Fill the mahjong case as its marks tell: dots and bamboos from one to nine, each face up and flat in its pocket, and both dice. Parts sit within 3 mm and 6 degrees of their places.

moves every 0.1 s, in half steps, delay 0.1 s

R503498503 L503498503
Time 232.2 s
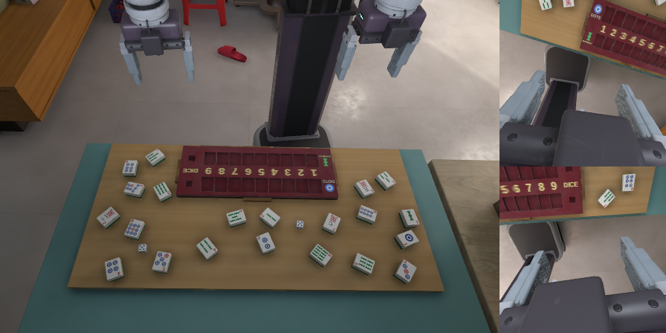C556 R458609377500600500401500490094e485498411 L556599371500600500401500489094e584497416

R503498503 B501497499
B504488496
B509476493
R493502499 L493500499 B513464489
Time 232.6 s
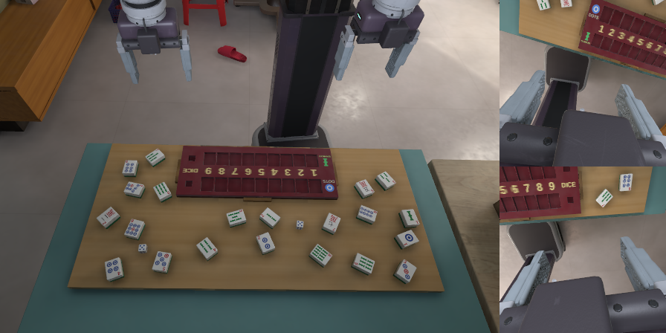C556 R455609376500600500400500491094e483498410 L554599370500600500401500490094e582497415

B516454486
B519447484
B521443483
B521441482
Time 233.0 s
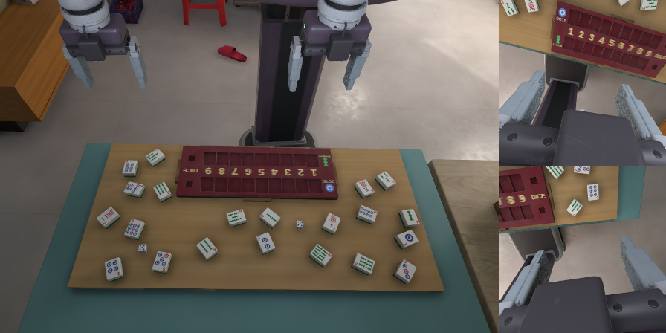C556 R431610371501600500400501495094e463498405 L529599361501600500400501494094e562497406

B520442482
B519445483
B517452486
B514460488
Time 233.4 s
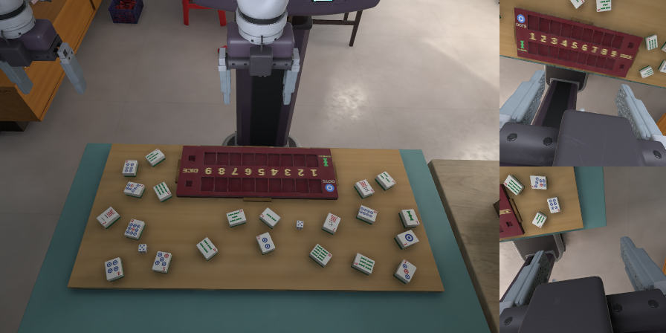C556 R403610368501600500400501500094e437498400 L500599352501600500400501499094e536497395

B511470491
B506482495
hold
hold
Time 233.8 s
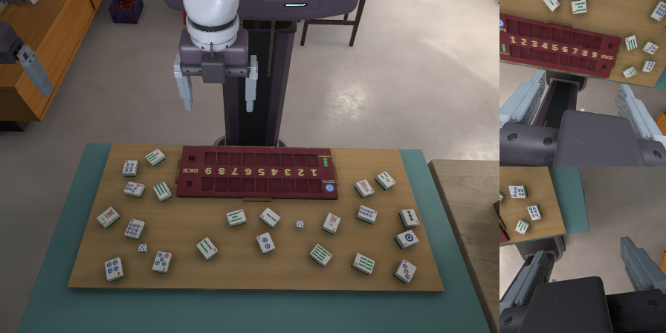C556 R390610366501600500400501502094e422497397 L487600349501600500400501501094e521497390

hold
hold
hold
hold
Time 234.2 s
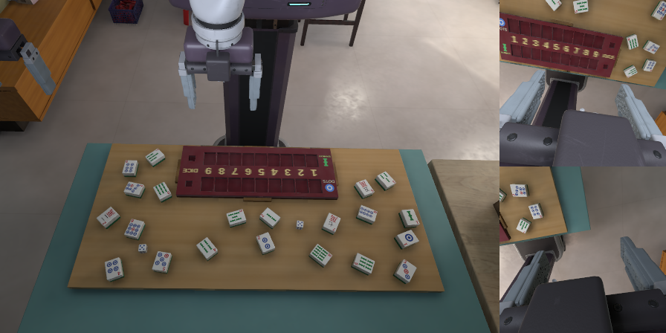C556 R391609367500600500400500502094e422498397 L488599349500600500400500501094e521497390

hold
hold
R505496503 L505498503
R503502502 L503502502
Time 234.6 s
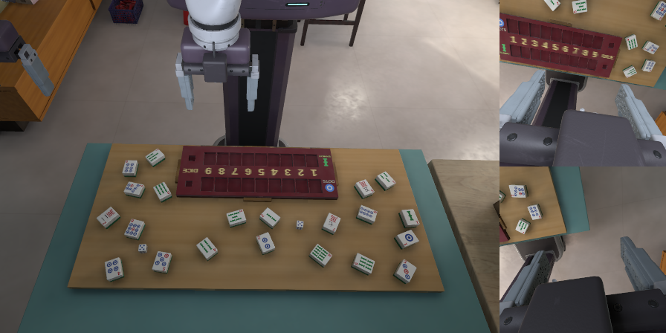C556 R390609367501600500400501502094e422498397 L488599349501600500400501501094e521497390

R499512502e498516499 L499512502e498516499
R499524502e500528500 L499524502e500528500
R502534501e500538500 L502534501e500538500
R503542502e498544499 L503542502e498544499
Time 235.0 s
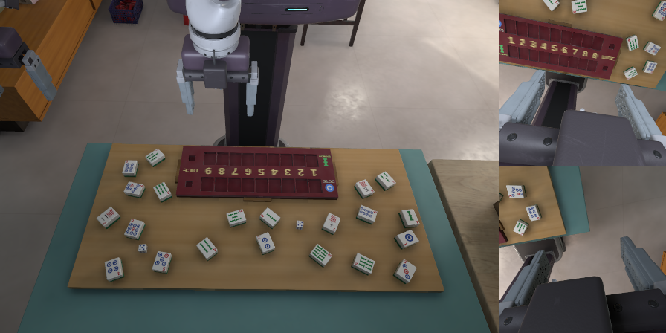C556 R390613367501600500400501502094e422501397 L487603349501600500400501501094e520500390

R503550502e496550495 L503552502e496550495
R503550502e495550497 L503552502e496548495
R502540501e498544499 L502542501e498544499
R502538501e500542500 L502540501e500542500
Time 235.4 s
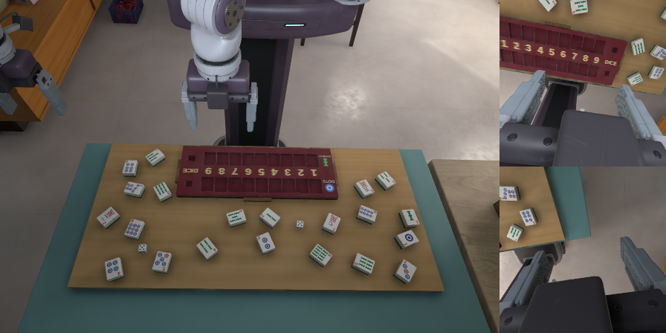C556 R390624367501600500400501502094e421511396 L488614349501600500400501501094e520510389

R503538502e500542500 L502538504e500542500
R503540502e498544499 L502540504e500544500
R502540501e498544499 L502540501e500544500
R501542503e498546499 L502542501e498546499
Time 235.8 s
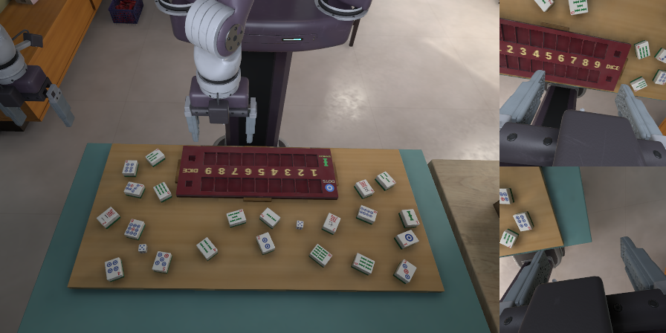C556 R391633367501600500400501502094e421520396 L488623349501600500400501501094e520519390

R501542503e498544499 L503542502e498544499
R502538501e500542500 L503540502e500542500
R503536502e500540500 L502538501e500542500
R503538502e500542500 L502540501e498544499
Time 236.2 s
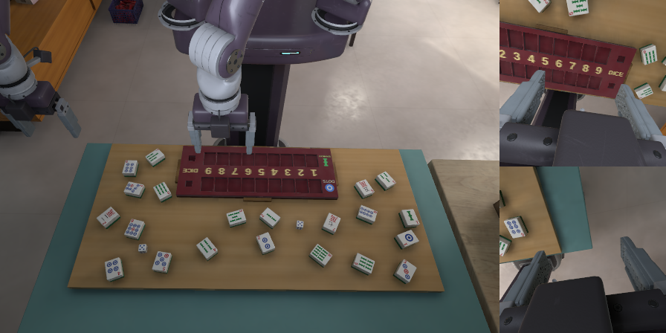C556 R390642367501600500400501502094e421529396 L488632349501600500400501501094e520528390

R502542501e498546499 L502542504e498544499
R502540501e500544500 L502540504e500542500
R502538501e500542500 L502538501e500542500
R501536503e500542500 L502538501e500542500
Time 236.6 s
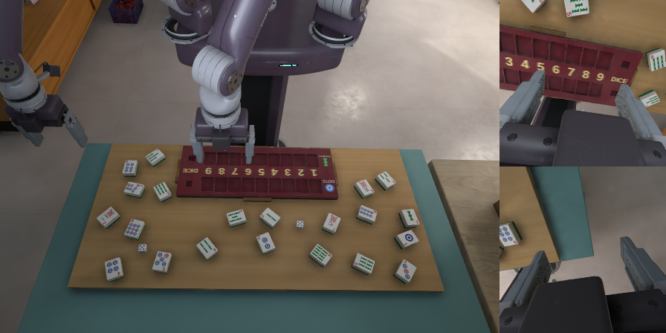C556 R390651367501600500400501502094e421538396 L488641349501600500400501501094e520537390

R501534503e502540501 L502536501e500542500
R502524501e504534505 L502526501e502534504
R503514502 L502512501e502520504
hold
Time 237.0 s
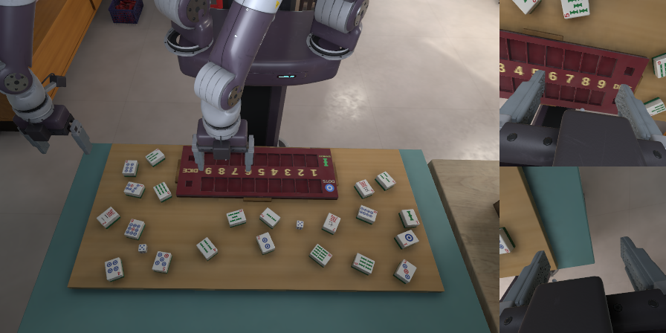C556 R390657367501600500400501502094e422546397 L488648349501600500400501501094e520545390

R502498501
hold
hold
hold
R517496485500500500460 L505502496500498500460
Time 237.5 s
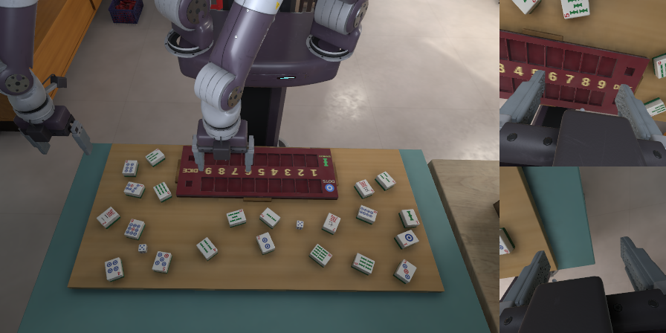C556 R390658367501600500400501502094e422547397 L488648349501600500400501501094e521546390

R536494464500498500460 L508506488500494500460
R563494436500496500460 L510512478500488500471
R583496413500496500468 L511518469500486500500
R592498403500496500500 L513520463499484502500
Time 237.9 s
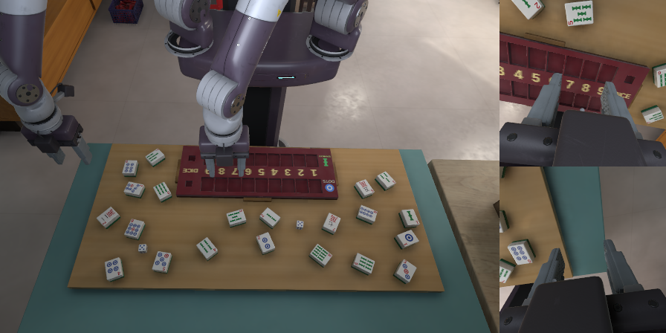C556 R400657357500600501400500500038e426547393 L489650346501600501400501495054e521548388

R594500400497496501500 L513522463499484502500
R595504402498494499500 L514524466499484502500
R595508402498494499500 L514526466497484501500
R595512402498496499500 L512526465498484499500
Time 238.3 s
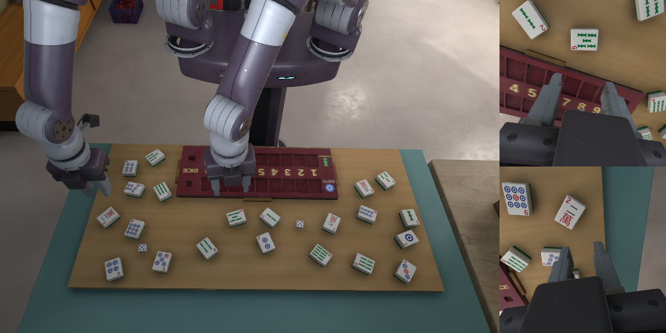C556 R419658335500600501400500497029e437550382 L491655337500600501401500484054e521553382

R594514404497496498500 L512528465500484500500
R585516413497496498500 L511528469499486502500
R575516425498496499500 L512524475497488501500
R552512448 L508516484498492499500
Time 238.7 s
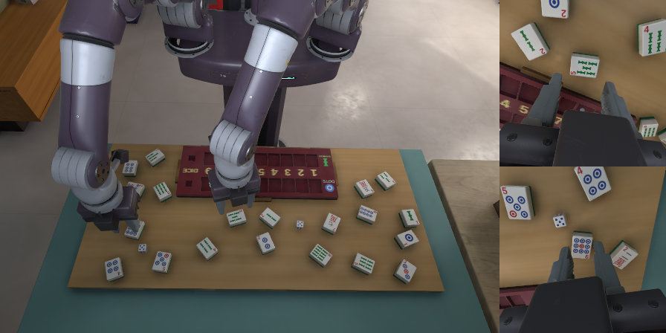C556 R437661316500600501400500494029e447560370 L494661330500600500404500473054e521560377

R530508470 L504508491500494500500
R512502489
R504498498497498501500
L502498501
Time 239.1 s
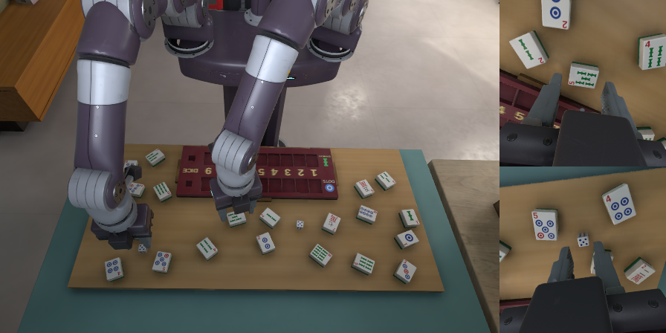C556 R443663310500600501400500493029e451566366 L494663328500600501405500469054e521562374

R503498502
hold
hold
L502496504
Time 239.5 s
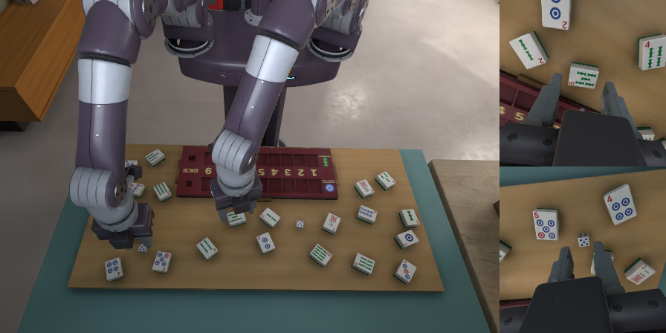C556 R443663310500600500400500492029e452565366 L494663328500600500405500469054e521562374

R501496503
hold
hold
hold
R502508501 L503508499
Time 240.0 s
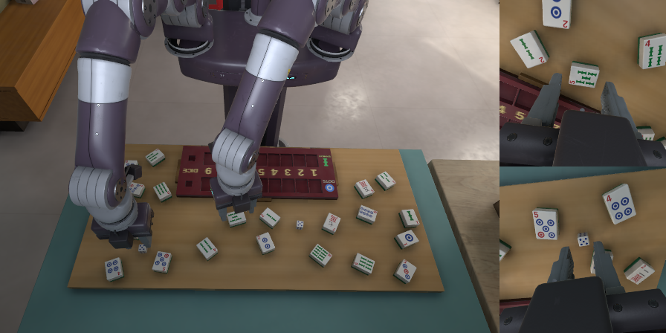C556 R443663310500600500400500492029e451565366 L494663328500600500405500469054e521562375

R500520500 L503518499497500501500
R500530500 L501526498
R502532501500502500500 L500528500
R502526501 L502524501
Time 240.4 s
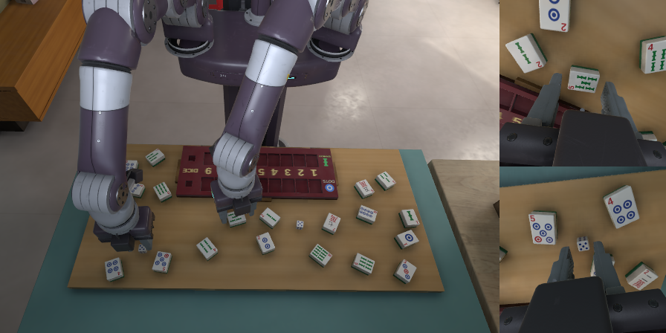C556 R442667310500600500400500492029e451568365 L494666328500600499405500469054e521564374

R502518501500500500471 L502516501500500500460
L502508504500500500460
L502502504499500502460
L502498504499500502490
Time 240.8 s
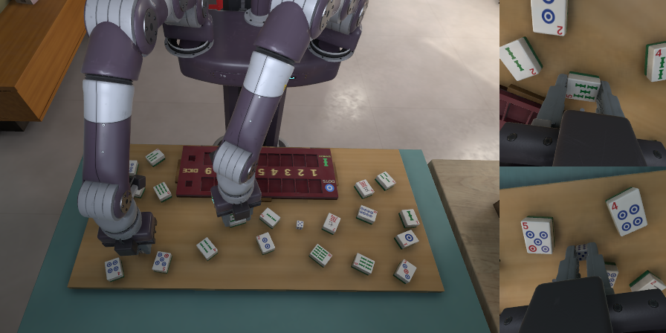C556 R442671310500600500400500493015e451571364 L494670327500600500405500469039e520567373

R501494503 L502496501500500500490
R502480501 L502480501500500500490
R504462505500498500500 L502462504500502500500
R508448520500488500500 L507448514500516500500
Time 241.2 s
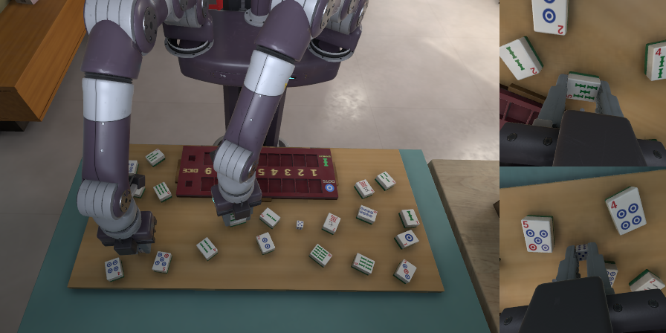C556 R442671310500600500400500493015e451570364 L494670328500600499405500469039e520566373

R515446542500472500500 L511446529500534500500
R527460571500452500500 L518460548500562500500
R535476594502434501500 L526478566501584498500
R539486606503426499500 L530488573501594498500
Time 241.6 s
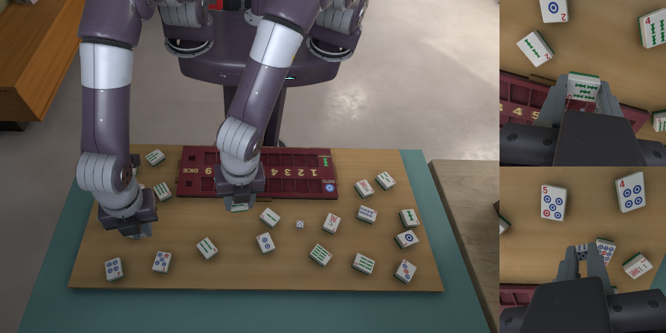C556 R445660318500600499404500474015e453558371 L496660333499600499400499494039e523556378

R541492607503426499500 L529492575501594498500
R543496608503424499500 L529496575501596498500
R540500609503424499500 L529500575501596498500
R540504609502424501500 L529504575500596500500
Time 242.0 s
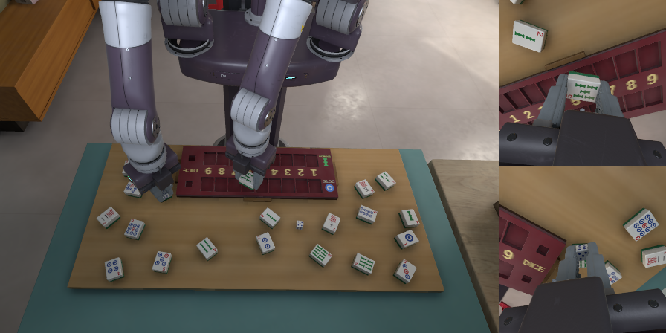C556 R453659340500600499431500427015e457546382 L502658348500600499420500560039e526547386

R540506609502426501500 L530506573500594500500
R537508600503432499500 L527508567501588498500
R532508585501440498500e518484524 L523508559501574498500
R521508558501458498500e513490513 L515506539500550500500
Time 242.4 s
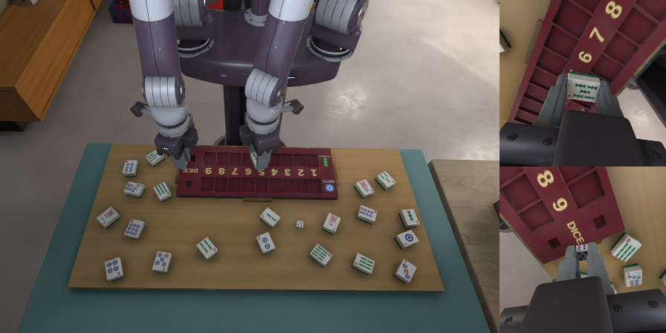C556 R461660361500600500477500403015e462540392 L508660364500600499476501597039e528542393

R513506535501476498500e507496507 L509504523500530500500
R506502516e503500502 L505502511
R501498506500498500500e502498501 L502500504500504500500
Re501500498
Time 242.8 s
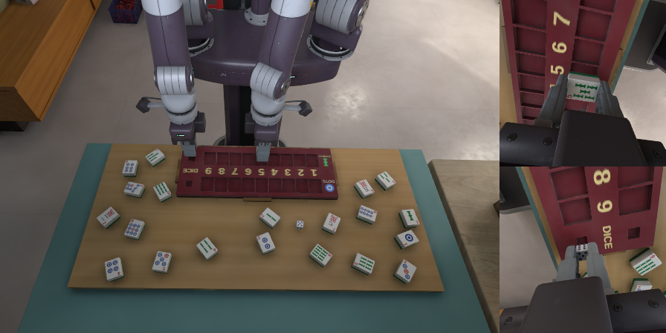C556 R464661370501600500498500400015e463538394 L510661369500600500501500600039e528541394

hold
R502500501
R501510503 L499506502
R499520504 L498518503
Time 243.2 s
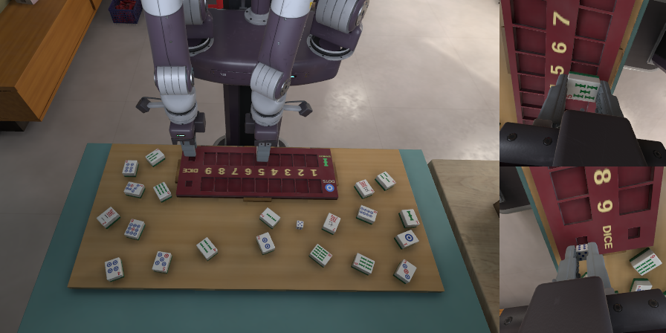C556 R464662370500600500498500400015e463538394 L510661369500600500502500600039e528541394

R501526503499500502500 L499526502
R499528502 L501528503
R501524503 L502522501
R501518503500500500512 L501516503499500502512
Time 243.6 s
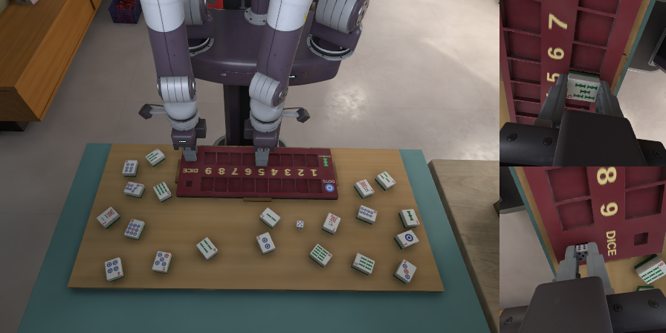C556 R464667370500600500498500400015e464542389 L510666369500600500502500600039e525545391

L501508503
R502502501 L502502501500500500500
L502498501
R502496501 L502496501
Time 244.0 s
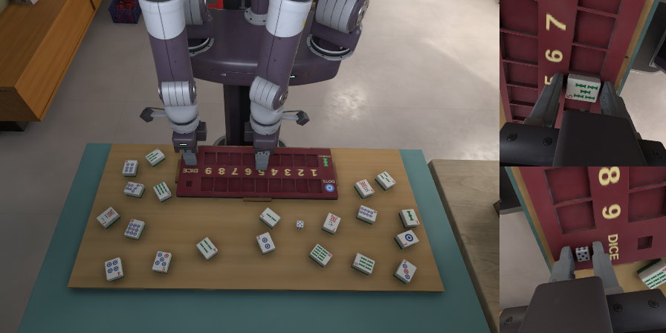C556 R464669370500600500498500400027e464544387 L510669369499600500501500600051e525547390

R500482500 L501484503
R498468499500498500526 L501470498500498500500
R494466491500492500500 L502464482500488500503
R486472478500482500500 L505470460500474500500
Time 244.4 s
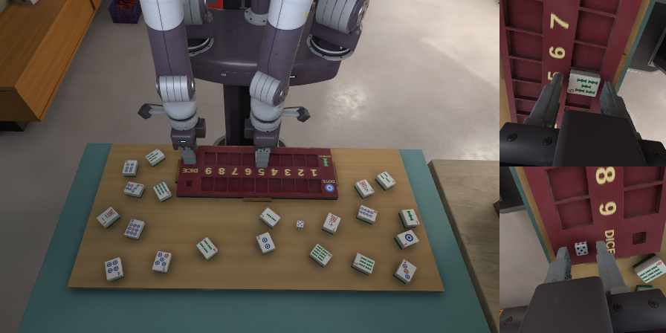C556 R464665370500600500500500400050e463542390 L510664369499600500500500600051e526544392

R473480455500468500500 L507480425500456500500
R461488440502458501500 L511486399500440500500
R455496431501454503500 L512494385501432498500
R457500432499454502500 L512500385501432498500
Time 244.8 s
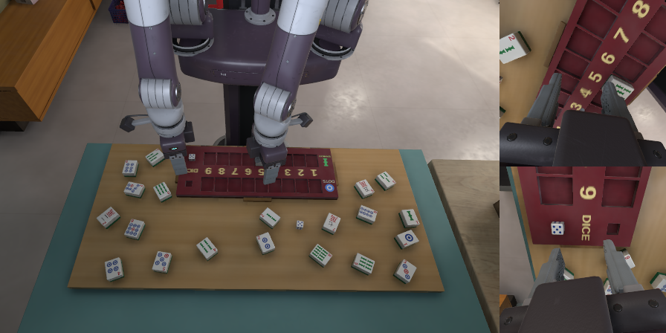C556 R457662359500600501524501403053e460541389 L511660351499600500465500594054e530545387

R461504440499458502500 L512506397498436499500
R467506449499464502500 L511510413497446501500
R476506467499474502500 L507508440497462501500
R486502481497484501500 L505506467498478499500
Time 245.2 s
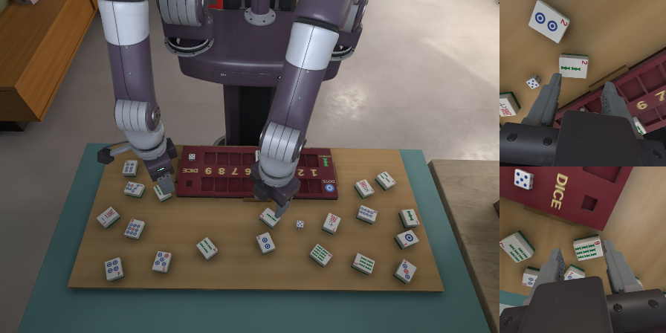C556 R449663347500600501551501414053e455546383 L514662331500600501429499571054e532554376

R494500494 L503502488
L501500498497498501500
R502498501
R502498501
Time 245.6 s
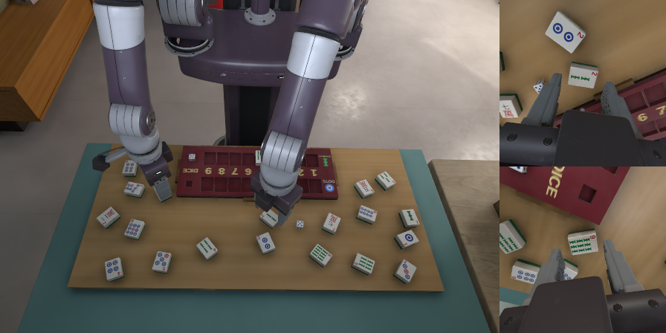C556 R448664345500600500555500416053e454547382 L514663328500600500425500566054e532557374

R502500501 L502502501
R502508501502502501500 L502510501
R503518502 L501518503
R503524502500502500500 L501524503
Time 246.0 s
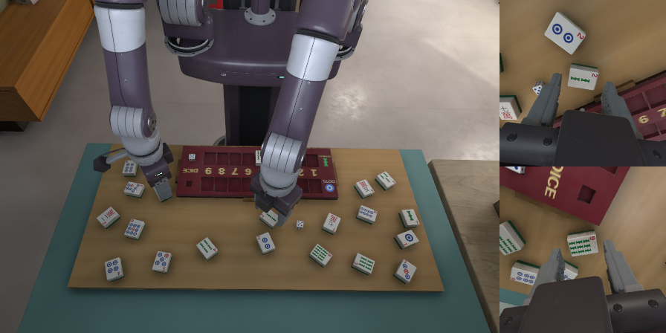C556 R448665345499600500554501416053e454547381 L514664328500600500425500566054e532557373

R502526501 L500528500
R501522503 L500524500
R501516503500500500460 L501516503500500500460
R501508503500500500460 L502508504500500500460
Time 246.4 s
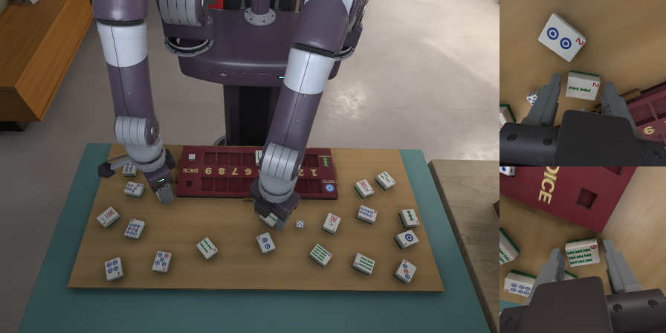C556 R448670345500600500554501416053e454551378 L514670327500600500425500566052e531561371

R501502503500500500460 L502502504500500500461
R502498501500500500490
R502496501500500500490 L501500503
R502480501500500500490 L501484503
R502462504 L502464504500498500500
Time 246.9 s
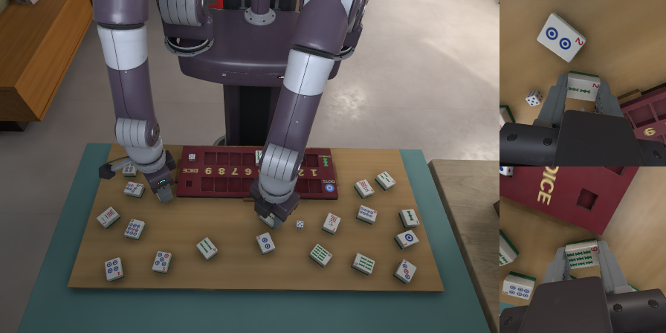C556 R448671345500600501554501416039e453552377 L514670328500600500425500566039e531561371

R509448508500504500500 L508450513500484500500
R516446516500510500500 L513448523500466500500
R526462525500516500500 L521462541502438501500
R536480532500522500500 L531478555502416501500
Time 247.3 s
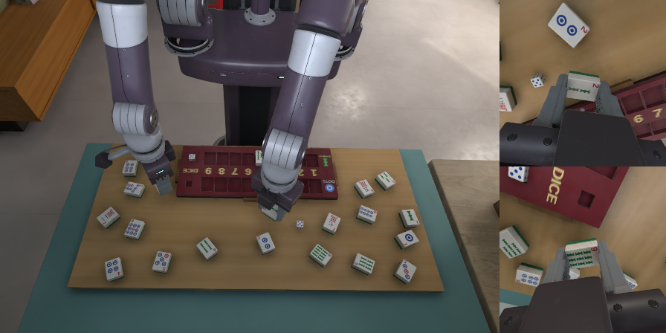C556 R450662347500600500551500414039e455545383 L515662330500600499417501556039e533554375

R541490535500524500500 L533488561502404501500
R542492538501524498500 L533490561501404498500
R542496538501524498500 L534494564503404499500
R542498538500524500500 L532496563502402501500
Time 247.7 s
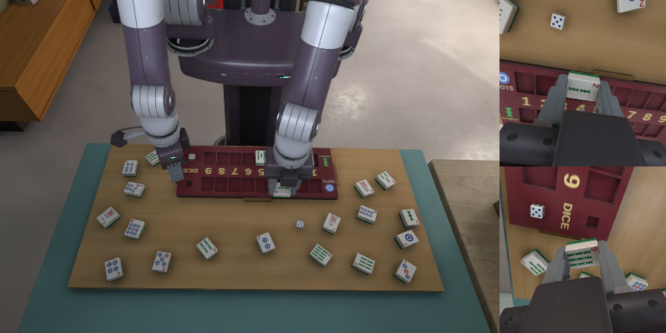C556 R457659353499600500538500407039e460541388 L520659340500600500400500502039e536546382

R542498538500524500500 L533498561500402500500
R542500538501524498500 L533502561501404498500
R542504538501526498500 L532504563503404499500
R540504537501524498500 L531506562500404500500
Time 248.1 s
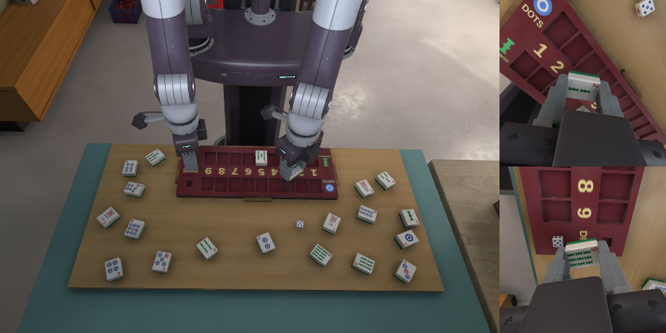C556 R466659361499600500518500402039e465539392 L528658355500600500429500430039e540541388

R537504535500522500500 L530508556500412500500
R530506530500520500500 L525508548500424500500
R523506520499512497500 L518504534500448500500
R514502512499506497500 L511502519501470498500
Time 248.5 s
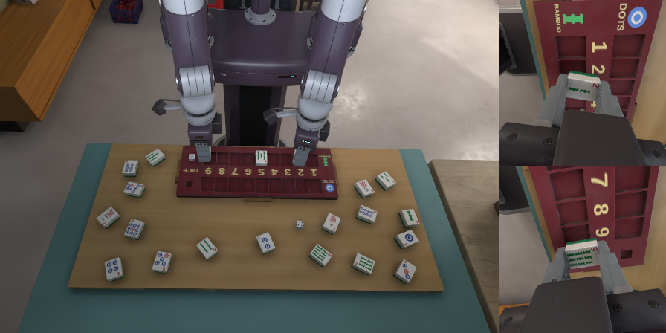C556 R474660368499600500502500400039e470539394 L534660366500600500485500401039e542539392

R506500506 L504500508
R501500503500502500500
L499498502500500500500
hold
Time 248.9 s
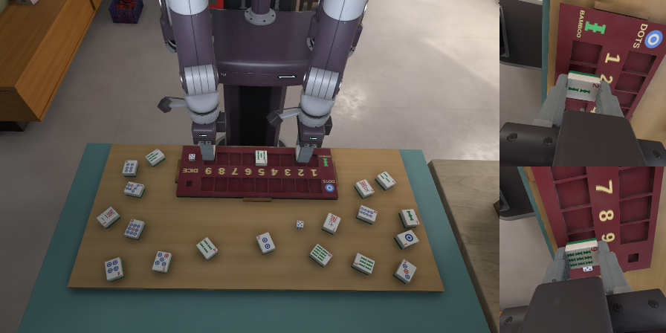C556 R476661370500600500498500400039e471539394 L536661369501600500498500400039e543539392

L501500503
R498508503 L499508504
R498518503501500498500 L498518503
R499526502 L499524502
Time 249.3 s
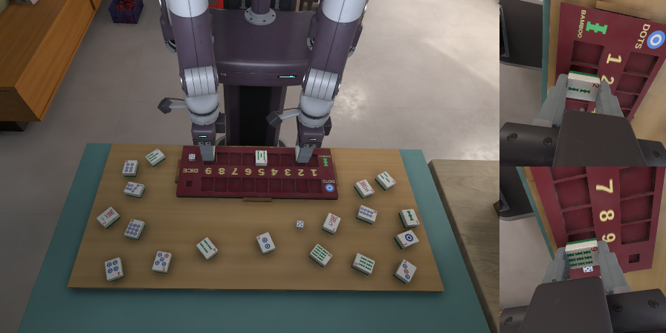C556 R476662370500600501498501400039e471539394 L535662369500600500499500400039e543539392

R499530502 L499526502497498501500
R501526503 L501522503
R501516503500500500512 L499516504500500500512
R501508503 L501508503
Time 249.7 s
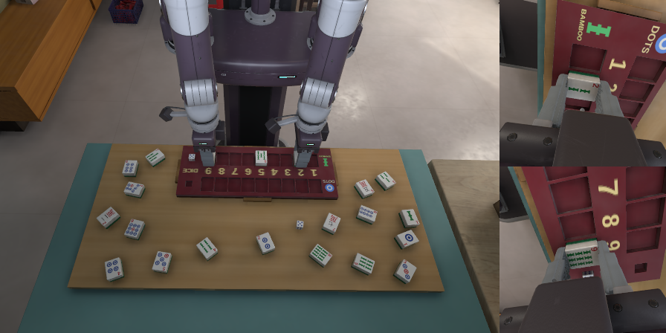C556 R475668370501600501498501400044e471544389 L535667369500600499499499400040e541543388

hold
hold
R502496501 L499496502
R502482501 L499482502
R503468499500498500478 L503470499500500500503
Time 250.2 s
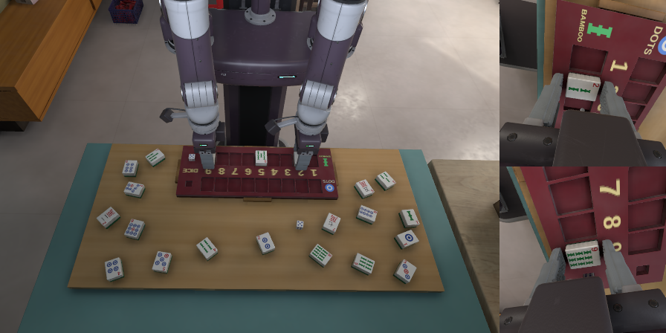C556 R476669370501600501498501400051e471545388 L535668369500600500499500400051e541544387

R515466488500488500500 L521470490
R535474473499474502500 L543478476500498500500
R565482447499454502500 L573484453500496500500
R586486430498438499500 L600488437500496500500
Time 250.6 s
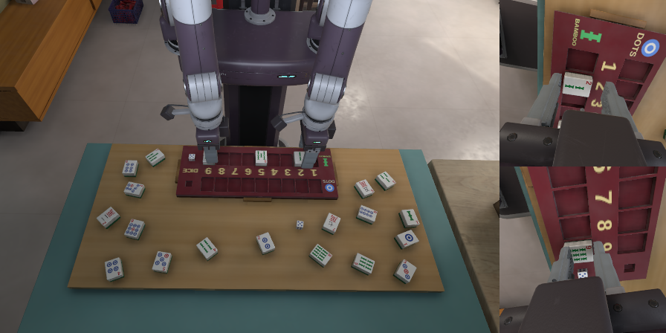C556 R479663367500600501508501400029e473541392 L539663367500600500500500400054e545540390

R598490424499430497500 L613490429500494500500
R599492422498428499500 L616494429
R599496422498428499500 L616496429498494499500
R597500421498428499500 L615500430
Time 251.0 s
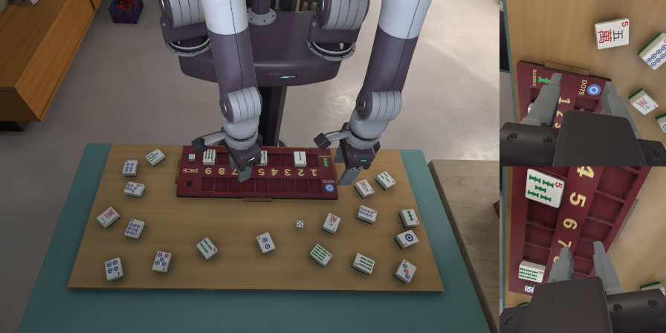C556 R498661351500600501553501415029e483546387 L561661352499600500503500400054e560542385

R597504421498428499500 L613504429499494497500
R596506422498430499500 L612506431499494497500
R587510428499434497500 L603508437
R575510439499444497500 L587510446499496497500
